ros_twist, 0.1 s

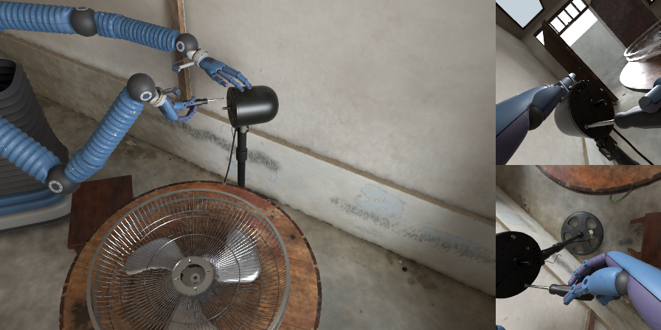R 906 -439 837, 78 57 -26, -10 -29 -95, 17, tips 13 27 145, 23 56 142, 5 61 142, -9 36 58. L 1030 -422 839, 29 -43 -85, -54 66 -52, 18, tips 62 -120 84, 27 -150 123, -5 -157 129, -20 -145 127. Camera 765 -1476 1616, 23 65 -73, 96 -29 5

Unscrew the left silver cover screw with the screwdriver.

right_twist: {linear: {x: 0.000, y: 0.000, z: 0.000}, angular: {x: 0.00, y: 0.00, z: 0.00}}
right_gripper: {position: 0.002}
right_thumb: {thumb_x: 0.000, thumb_y: 0.000, thumb_z: 0.000}
right_index: {index_x: 0.000, index_y: 0.000, index_z: 0.000}
right_middle: {middle_x: 0.000, middle_y: 0.000, middle_z: 0.000}
right_ring: {ring_x: 0.000, ring_y: 0.000, ring_z: 0.000}
left_twist: {linear: {x: 0.000, y: 0.000, z: 0.000}, angular: {x: 0.00, y: 0.00, z: 0.00}}
left_gripper: {position: 0.003}
left_thumb: {thumb_x: 0.000, thumb_y: 0.000, thumb_z: 0.000}
left_index: {index_x: 0.000, index_y: 0.000, index_z: 0.000}
left_middle: {middle_x: 0.000, middle_y: 0.000, middle_z: 0.000}
left_ring: {ring_x: 0.000, ring_y: 0.000, ring_z: 0.000}
